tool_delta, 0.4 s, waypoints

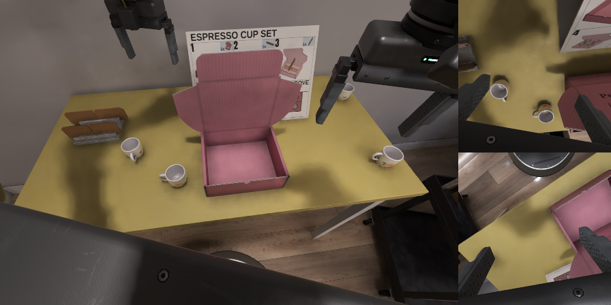R 200 207 203, 0 100 0, -98 0 22, 110. L -195 260 484, 0 100 0, 98 0 -22, 110. Base. Camera 533, 0 82 57, 100 0 0

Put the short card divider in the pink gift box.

R500500457 L501500457
